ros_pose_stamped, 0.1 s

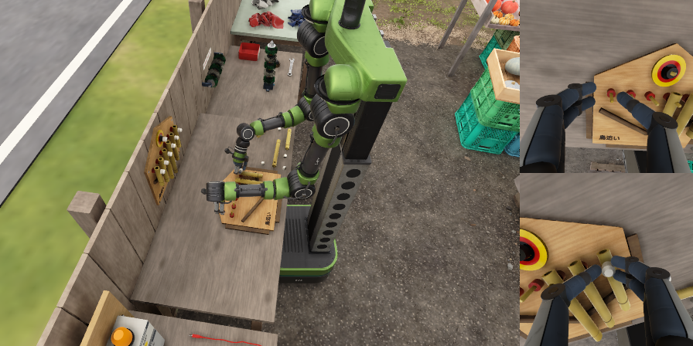R 381 -60 864, -2 -6 -100, -41 -91 6, 14, tips 0 -16 144, 12 15 146, -12 16 146. L 460 194 912, 0 0 -100, -16 -99 0, 29, tips 0 24 145, 12 -23 147, -12 -23 146. Base. Camera 346 1009 2225, -4 -61 -79, -100 1 4
right_pose: {position: {x: 0.3810, y: -0.0599, z: 0.8642}, orientation: {x: 0.977, y: -0.212, z: -0.006, w: 0.030}}
right_gripper: {position: 0.0141}
right_thumb: {thumb_x: 0.0000, thumb_y: -0.0156, thumb_z: 0.1440}
right_index: {index_x: 0.0115, index_y: 0.0149, index_z: 0.1458}
right_middle: {middle_x: -0.0115, middle_y: 0.0162, middle_z: 0.1461}
left_pose: {position: {x: 0.4597, y: 0.1936, z: 0.9117}, orientation: {x: -0.997, y: 0.082, z: -0.002, w: 0.000}}
left_gripper: {position: 0.0294}
left_thumb: {thumb_x: 0.0000, thumb_y: 0.0237, thumb_z: 0.1449}
left_index: {index_x: 0.0115, index_y: -0.0226, index_z: 0.1465}
left_middle: {middle_x: -0.0115, middle_y: -0.0231, middle_z: 0.1462}
base: {forward: 0.0000, left: 0.0000, turn_left: 0.000}

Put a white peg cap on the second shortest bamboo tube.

right_pose: {position: {x: 0.3809, y: -0.0604, z: 0.8738}, orientation: {x: 0.977, y: -0.212, z: -0.005, w: 0.021}}
right_gripper: {position: 0.0184}
right_thumb: {thumb_x: 0.0000, thumb_y: -0.0169, thumb_z: 0.1440}
right_index: {index_x: 0.0115, index_y: 0.0179, index_z: 0.1458}
right_middle: {middle_x: -0.0115, middle_y: 0.0188, middle_z: 0.1461}
left_pose: {position: {x: 0.4597, y: 0.1935, z: 0.9118}, orientation: {x: -0.997, y: 0.082, z: -0.002, w: 0.000}}
left_gripper: {position: 0.0299}
left_index: {index_x: 0.0115, index_y: -0.0227, index_z: 0.1465}
left_middle: {middle_x: -0.0115, middle_y: -0.0232, middle_z: 0.1461}
base: {forward: 0.0001, left: 0.0000, turn_left: 0.000}
